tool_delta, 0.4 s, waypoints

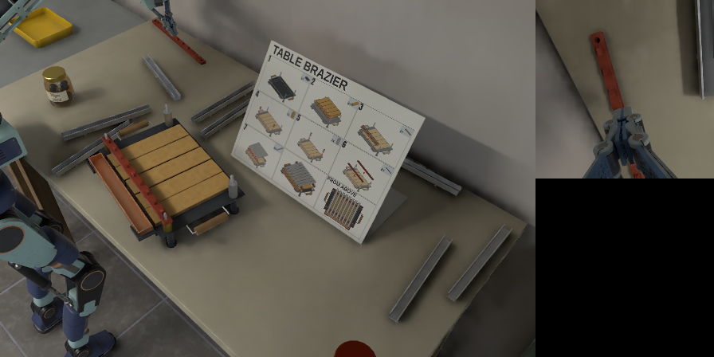R -312 881 1519, 23 96 17, -77 28 -58, 0. Base. Camera 963, 0 72 69, 100 -1 0

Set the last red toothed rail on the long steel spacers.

R458461532503500500501 B500500500
